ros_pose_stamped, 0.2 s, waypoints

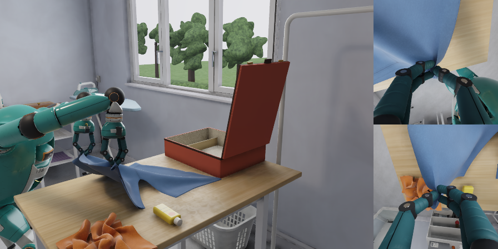R 629 -365 218, -5 -15 -99, 68 72 -14, 0, tips 0 -2 144, 12 10 146, -12 11 145. L 407 -123 167, -9 -10 -99, -86 -50 13, 0, tips 0 2 144, 12 -10 147, -12 -11 145. Base. Camera 1004 -1391 624, -10 96 -25, 100 10 -1
right_pose: {position: {x: 0.6291, y: -0.3646, z: 0.2183}, orientation: {x: 0.367, y: 0.927, z: -0.078, w: 0.006}}
right_gripper: {position: 0.0000}
right_thumb: {thumb_x: 0.0000, thumb_y: -0.0024, thumb_z: 0.1441}
right_index: {index_x: 0.0115, index_y: 0.0100, index_z: 0.1458}
right_middle: {middle_x: -0.0115, middle_y: 0.0105, middle_z: 0.1454}
left_pose: {position: {x: 0.4066, y: -0.1229, z: 0.1669}, orientation: {x: 0.866, y: -0.495, z: -0.016, w: 0.066}}
left_gripper: {position: 0.0000}
left_thumb: {thumb_x: 0.0000, thumb_y: 0.0023, thumb_z: 0.1444}
left_index: {index_x: 0.0115, index_y: -0.0102, index_z: 0.1470}
left_middle: {middle_x: -0.0115, middle_y: -0.0106, middle_z: 0.1450}
base: {forward: 0.0000, left: 0.0000, turn_left: 0.000}

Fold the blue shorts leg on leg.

right_pose: {position: {x: 0.6303, y: -0.3629, z: 0.2213}, orientation: {x: 0.368, y: 0.926, z: -0.081, w: 0.007}}
right_thumb: {thumb_x: 0.0000, thumb_y: 0.0216, thumb_z: 0.1278}
right_index: {index_x: 0.0115, index_y: -0.0110, index_z: 0.1356}
right_middle: {middle_x: -0.0115, middle_y: -0.0086, middle_z: 0.1360}
left_pose: {position: {x: 0.4063, y: -0.1227, z: 0.1679}, orientation: {x: 0.865, y: -0.498, z: -0.014, w: 0.059}}
left_thumb: {thumb_x: 0.0000, thumb_y: -0.0224, thumb_z: 0.1279}
left_index: {index_x: 0.0115, index_y: 0.0142, index_z: 0.1353}
left_middle: {middle_x: -0.0115, middle_y: 0.0068, middle_z: 0.1367}
base: {forward: -0.0003, left: -0.0003, turn_left: 0.000}
